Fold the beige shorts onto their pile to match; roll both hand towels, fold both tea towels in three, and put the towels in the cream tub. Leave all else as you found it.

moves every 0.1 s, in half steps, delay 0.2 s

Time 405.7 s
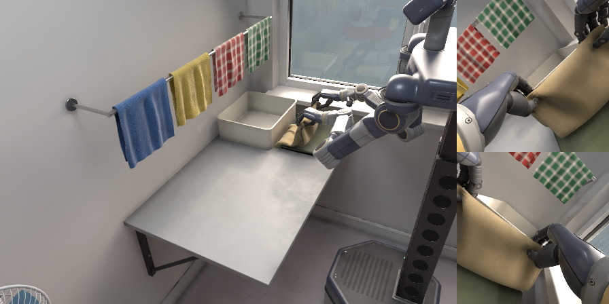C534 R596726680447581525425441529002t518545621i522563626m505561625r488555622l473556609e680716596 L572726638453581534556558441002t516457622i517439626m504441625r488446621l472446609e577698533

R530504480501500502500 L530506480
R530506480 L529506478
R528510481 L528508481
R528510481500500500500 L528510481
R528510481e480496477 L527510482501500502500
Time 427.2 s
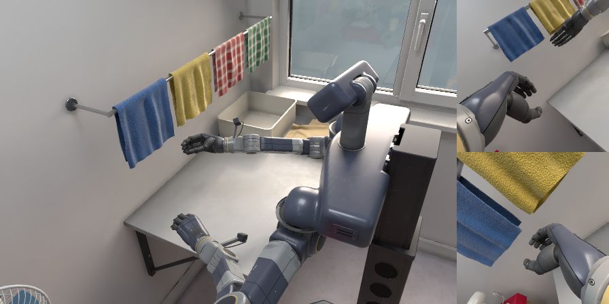C534 R448686537418500443443500582035t515522625i521572625m504572625r487573622l473575609e575712565 L450716463459571557541571442035t515478624i521428625m504428626r487428622l472426609e490664350

L483504503502494492500e494512501
R502498499 L479506503504492486500e491514505
L473504506506490483500e488514507
Re498500501 L470506508507490480500e487518510
L469504511509490476500e485522511
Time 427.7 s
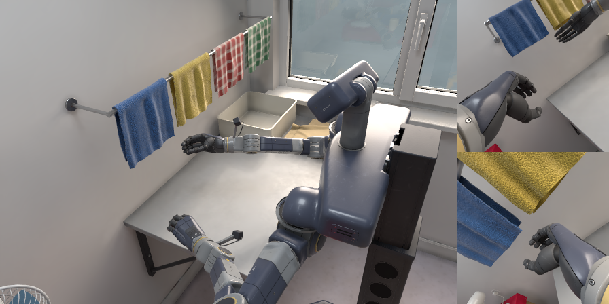C534 R447686537418500443443500582035t515522625i521572625m504572625r487573622l473575609e575712565 L447718464461572557549569446035t515478624i521428625m504428626r487428622l472426609e489666350

L467502515512488472500e484522509
L470498520516490468500e482526517
L473494525519490466500e483528514
L472488528521492465500e485532513
L474482531526494462500e484532516
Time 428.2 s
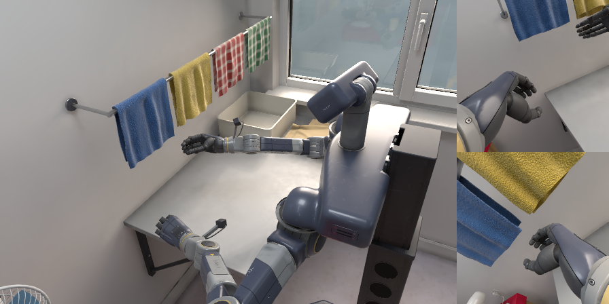C534 R447686537418500443443500582035t515522625i521572625m504572625r487573622l473575609e575712565 L438719468475574562570558459035t515478624i521428625m504428626r487428622l472426609e485672353

L475474533531494461500e483530522
L478466534532494463500e484530521
L480460533535496464500e487536521
L480454533537498465500e488534519
L479450528538498466500e489532520
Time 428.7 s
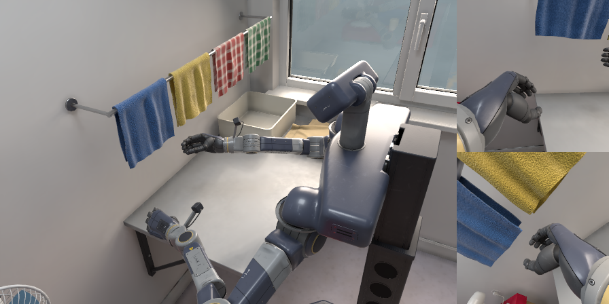C534 R447686537418500443443500582035t515522625i521572625m504572625r487573622l473575609e575712565 L431713478495561579590538476035t515478624i521428625m504428626r487428622l472426609e481680358

L478448522538498469500e490528519
L478446518538498473500
L478448513536498474500
L479454508533498476500
L481460504527498482500
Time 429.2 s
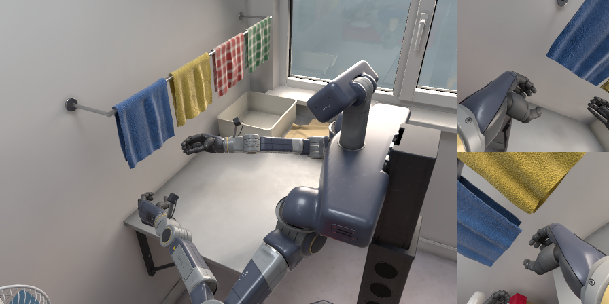C534 R447686537418500443443500582035t515522625i521572625m504572625r487573622l473575609e575712565 L425698486508528596598515487035t515478624i521428625m504428626r487428622l472426609e478688363

L482466501522498487500
L488474500517498490500
L493484500512498493500
L497492499
hold
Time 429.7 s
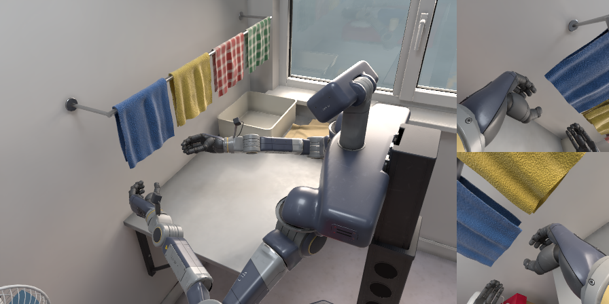C534 R447686537418500443443500582035t515522625i521572625m504572625r487573622l473575609e575712565 L419687487510503599600501490035t515478624i521428625m504428626r487428622l472426609e477691366

hold
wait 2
L504498500
L505498501
hold
L503498501
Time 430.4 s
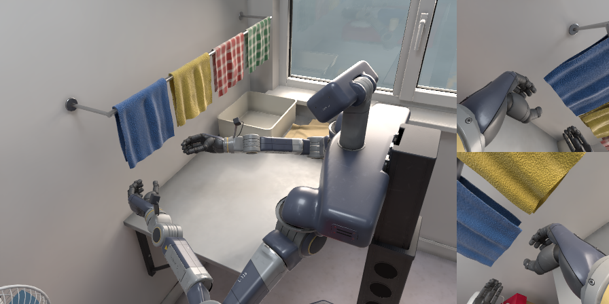C534 R447686537418500443443500582035t515522625i521572625m504572625r487573622l473575609e575712565 L419686487509500600600500491035t515478624i521428625m504428626r487428622l472426609e477692366

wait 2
R483496507 L485496513
R467494515 L469494527
R462492515 L466494529
R467488515 L470490524
R477486511 L481486518502500499500
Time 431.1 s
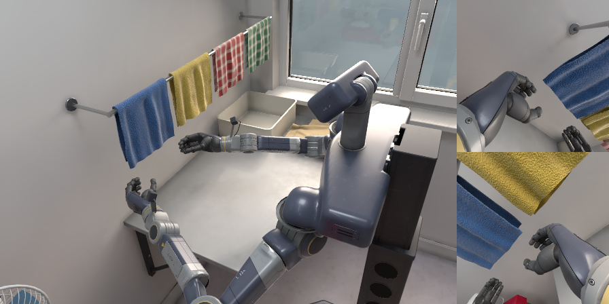C534 R444685539418500443443500582035t515522625i521572625m504572625r487573622l473575609e572710566 L415685490509500600600500491035t515478624i521428625m504428626r487428622l472426609e474691369

R485484506 L487484514
R490480503500502500500 L492482509
R494478501 L497478506
R496476500 L500478504
R497476499e491472512 L500476504
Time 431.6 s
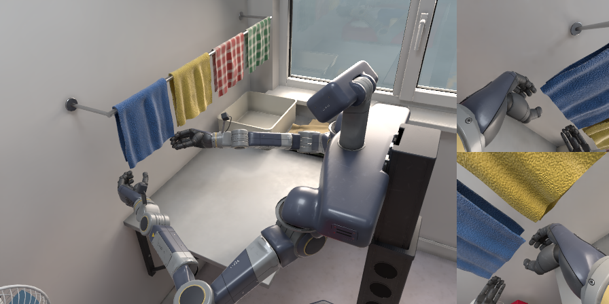C534 R437682541418500443443500582035t515522625i521572625m504572625r487573622l473575609e565706567 L409682495510500600600500490035t515478624i521428625m504428626r487428622l472426609e469685375

R500476500e493474511 L501476502
R502478499 L503478501
R502480496 L504478500
R502480496 L504480500
R502480499 L503480501
